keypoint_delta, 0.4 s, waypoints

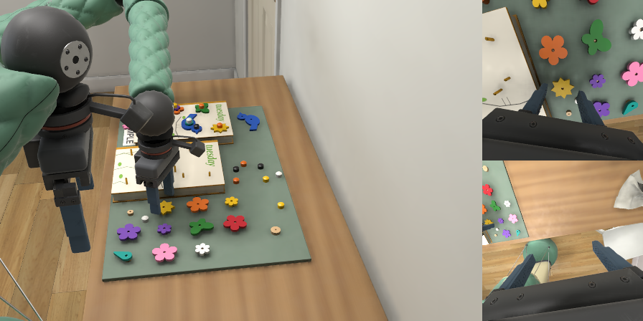R -201 433 535, 0 100 0, 18 0 -98, 110. L -177 732 938, 0 100 0, -31 0 -95, 57. Camera 775, -1 56 83, 100 1 0

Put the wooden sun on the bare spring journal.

R500500501501500500501499500 L501514501501499499500500499
